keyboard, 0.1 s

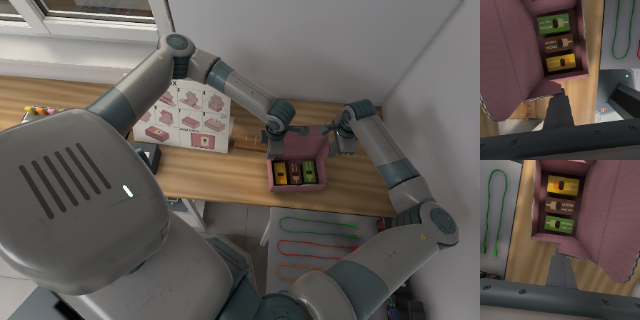R 338 897 450, 0 100 0, -2 0 100, 0. L 110 897 442, -1 100 0, 2 0 -100, 0. Base. Camera 1056, 0 90 43, 100 0 0

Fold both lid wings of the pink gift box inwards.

R> d12 w11 j3 z40 L> a12 w10 l2 z40
